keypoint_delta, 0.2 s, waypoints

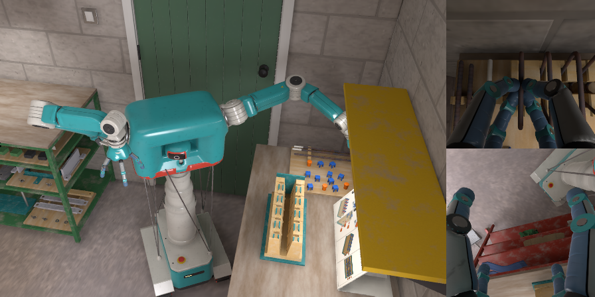R -358 998 1116, 0 100 0, 95 0 33, 126, tips 0 -73 123, 72 0 123, 0 72 123, -72 0 123. L 663 1165 1422, 58 81 -10, 43 -41 -80, 5, tips 0 11 123, 10 0 124, 0 -7 123, -7 0 123. Base. Camera 1287, 1 62 78, 100 -1 0

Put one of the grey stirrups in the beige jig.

R500500500 L496484500498502504502499496t500496498i492501496m500503498r504501498 B500500500
